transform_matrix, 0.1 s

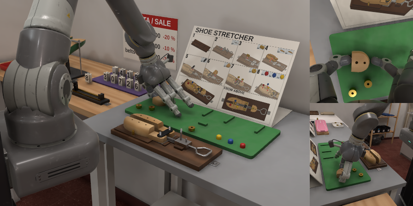R 591 271 21, 34 -1 -94, 5 -100 3, 49, tips 0 -37 160, 30 125 157, 0 35 162, -30 124 157. Camera -159 -745 547, 53 75 -39, 82 -57 1
matrix: 0.938 0.045 0.343 0.591 0.051 -0.999 -0.009 0.271 0.343 0.026 -0.939 0.021; gripper: 0.049; thumb: 0.000 -0.037 0.160; index: 0.030 0.125 0.157; middle: 0.000 0.035 0.162; ring: -0.030 0.124 0.157

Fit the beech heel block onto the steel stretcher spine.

matrix: 0.938 0.045 0.343 0.590 0.051 -0.999 -0.010 0.270 0.342 0.026 -0.939 0.019; gripper: 0.040; thumb: 0.000 -0.033 0.158; middle: 0.000 0.031 0.160; ring: -0.030 0.125 0.157
